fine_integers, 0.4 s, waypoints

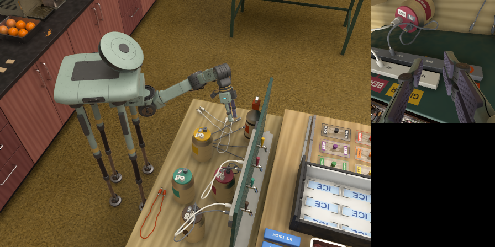R 697 -326 445, 19 -40 -89, 39 87 -31, 33. Base. Camera 463 -1587 1822, 0 67 -75, 100 -4 -4
69704,-32581,44530,5134,27763,-5414,3349,0,0,0

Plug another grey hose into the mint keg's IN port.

69714,-32549,44533,5130,27764,-5414,3349,822,3706,9
